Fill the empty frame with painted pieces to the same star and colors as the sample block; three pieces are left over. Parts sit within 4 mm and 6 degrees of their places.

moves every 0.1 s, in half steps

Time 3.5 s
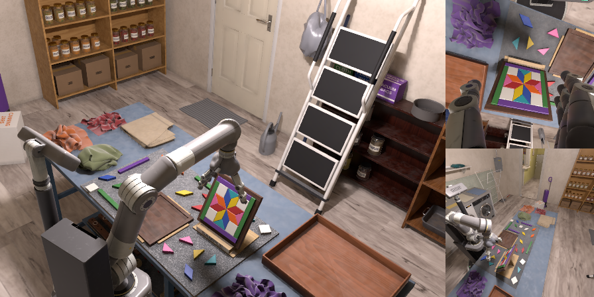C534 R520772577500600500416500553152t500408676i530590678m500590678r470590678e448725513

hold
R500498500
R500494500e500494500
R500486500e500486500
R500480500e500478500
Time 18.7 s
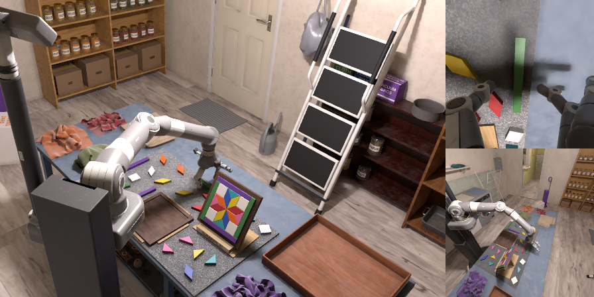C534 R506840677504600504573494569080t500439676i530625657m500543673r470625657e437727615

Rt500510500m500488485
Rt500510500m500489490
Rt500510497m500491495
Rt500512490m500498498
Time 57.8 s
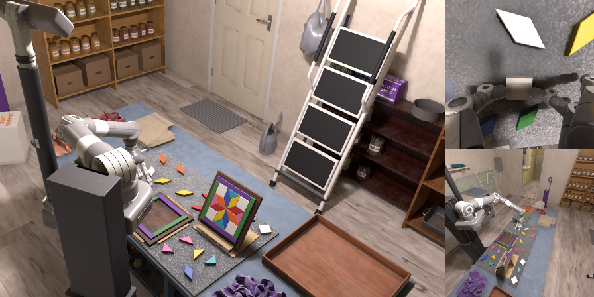C534 R410848686503600495560494420041t500465659i530617663m500529660r470619662e367732612

R500488500i500492506m500495499r500492506
R500474500t500503498i500493505r500492506
R500456500i500493505r500492505
R501454488500506500500i500494503
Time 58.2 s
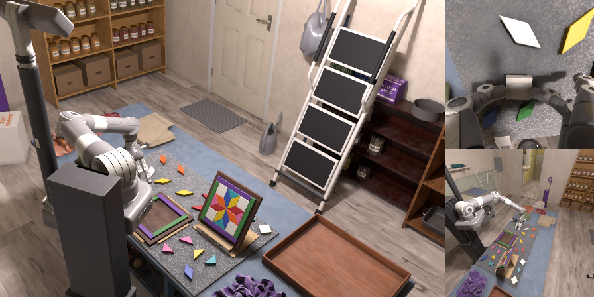C534 R409841686503600496560494420041t500465658i530608669m500529660r470608669e365728612

R509468467499520498500e476480483
R515480439500536500500i500498501r500498501e467484474
R521484410498552501500e461482465
R524486393498564501500e459484462
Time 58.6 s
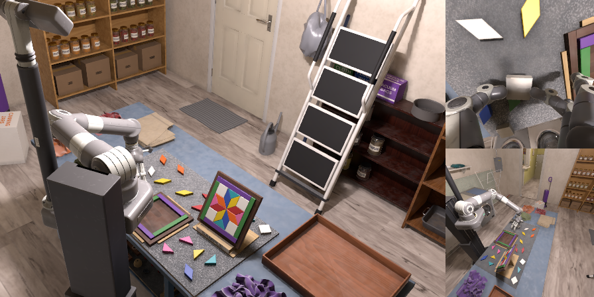C534 R413836670502600495530495405041t500465658i530605671m500529660r470606670e358723606

R524492389499566498500
R524496389497564499500
R525498390498566501500
R527504389498566501500e477504471
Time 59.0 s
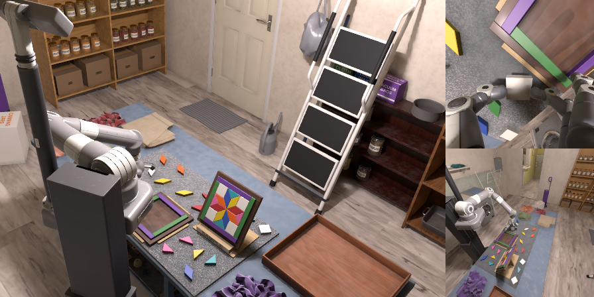C534 R418836645498600495479495402041t500465658i530605671m500529660r470606670e350720598

R527508389497564499500e477508471
R524510393497562499500
R523512400498560501500e490512485
R518516418498548501500e494522487
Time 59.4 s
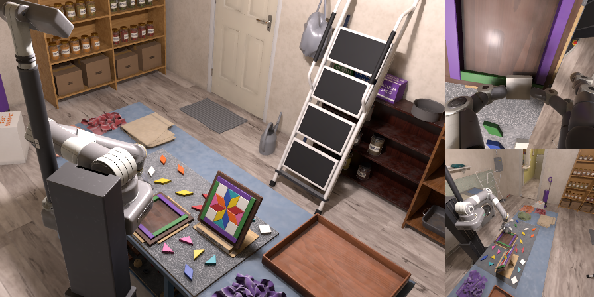C534 R423838624496600496440495420041t500465658i530605671m500529660r470606670e346722592

R513522445498532501500
R506520471497516499500
R502510490497506499500
hold
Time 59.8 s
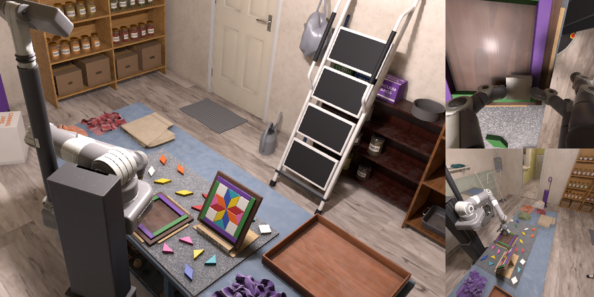C534 R424841616496600496428494431041t500465658i530605671m500529660r470606670e345725591

hold
hold
R501502502i500501500m500496499
R501504502i500502499r500502499
R501506502t500502499i500503498m500497499r500503498
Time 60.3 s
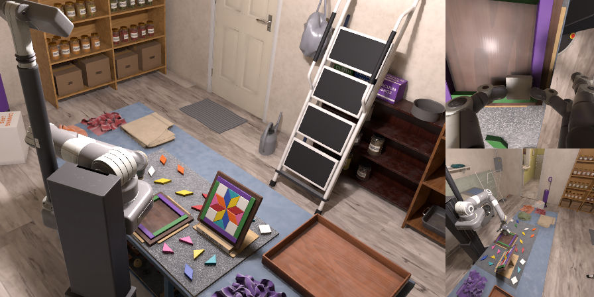C534 R424842617496600496428494431041t500465658i530607670m500529661r470607670e345726591

R500508500i500504497r500504498
R502510499i500504497r500504498
R502510499i500504497r500504498
R499508498i500503498r500503498
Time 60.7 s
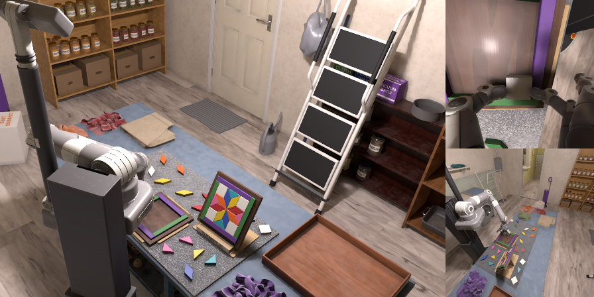C534 R425844616496600495428494431041t500465658i530611667m500529661r470612667e346727591

R496506500i500503498
R497504499r500502498
R500502500i500502499
hold
R500500500r500501499
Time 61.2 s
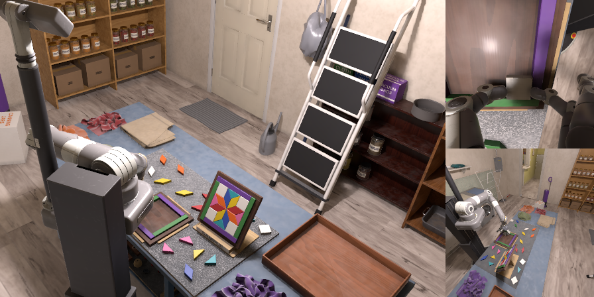C534 R424845616496600496428494431041t500465658i530615665m500529661r470614665e345728591

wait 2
Rt500501500m500498499
R500496500m500499500
R500492500t500499500m500501500
R500490500t500498500m500503500
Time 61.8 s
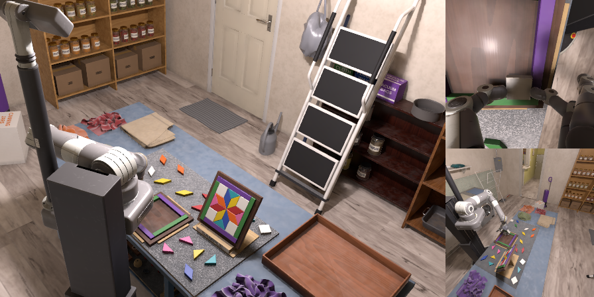C534 R424844616496600496428494431041t500465658i530615665m500529661r470614665e345727591

R502484499t500496500m500504500
R498476501501498502500t500496502i500504497m500507503r500504497
R482474513501488502500t500497503i500507494r500507495
R464476526500474500500i500508494r500508494e481476474
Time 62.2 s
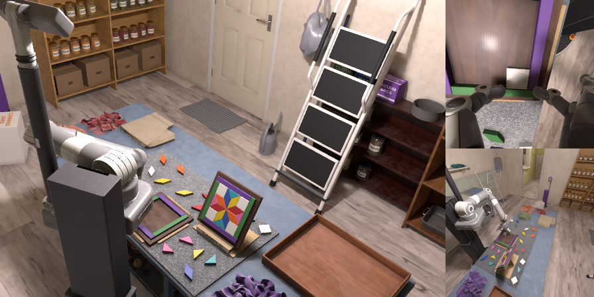C534 R421839619495600496433494426052t500461660i530619661m500536663r470619661e345723590

R441482544499458498500i500506495r500506495e475480461
R422486555500446500500i500504497e474480459
R416488560500440500500r500502498
R416492560500440500500i500503497
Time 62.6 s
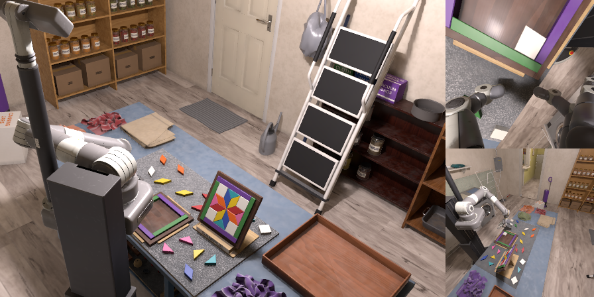C534 R405836631498600494470494405053t500461661i530624658m500537664r470624657e339718582

R415494563500440500500i500501498e490492478
R415496563500440500500i500501499e491500482
R416500560500440500500i500503497
R416504560501440502500i500503497
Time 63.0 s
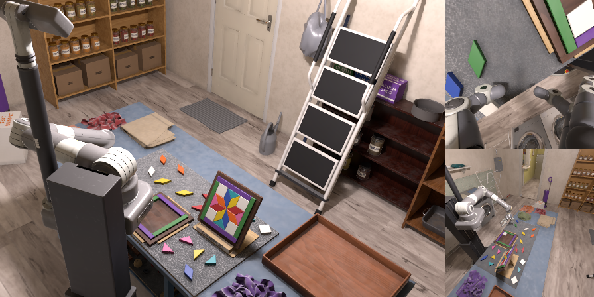C534 R388835643501600493511493401053t500461661i530622660m500537664r470624657e338717578

R416506560501442502500i500504496
R418510560503442501500
R421512558503444501500e502520508
R428516553501450502500
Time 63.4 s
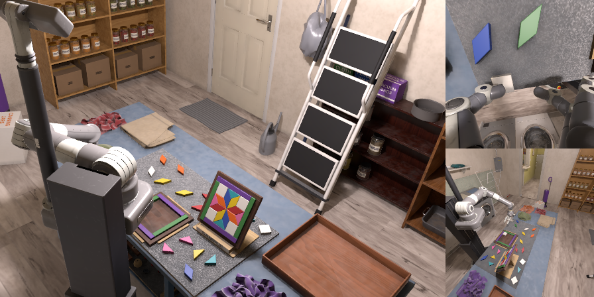C534 R367838658504600494558493419053t500461661i530622660m500537664r470624657e338719580

R448528539501464502500
R471536523503478501500
R486524509503490501500
R497508499
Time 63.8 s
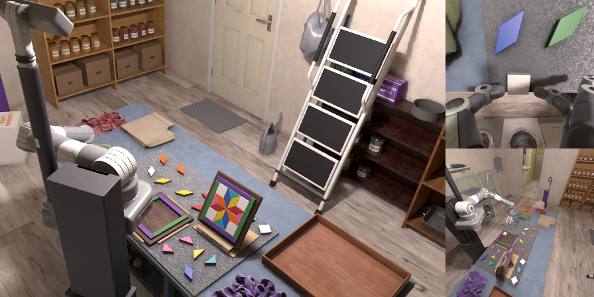C534 R361844663505600495570493428053t500461661i530622660m500537664r470624657e340724583

hold
hold
R500510500
R499520498
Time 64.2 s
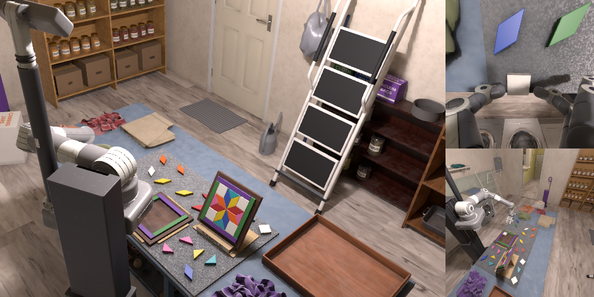C534 R361845663504600496569494428053t500461661i530622660m500537664r470624657e340724583

R499522498
R500516500
R502512499
hold
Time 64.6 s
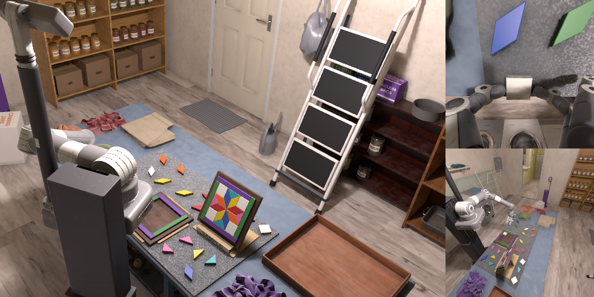C534 R361848662505600496569494428053t500461661i530622660m500537664r470624657e341727584

R500502500
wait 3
Rt500505497i500503497m500495496
hold
Rm500496497
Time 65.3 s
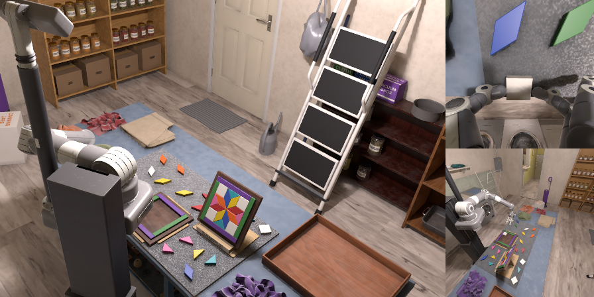C534 R361849663504600496569494428048t500463660i530621660m500534662r470624657e341727584

Rm500496499
Rt500502500m500495500
Rm500495500
Rt500497502m500499500
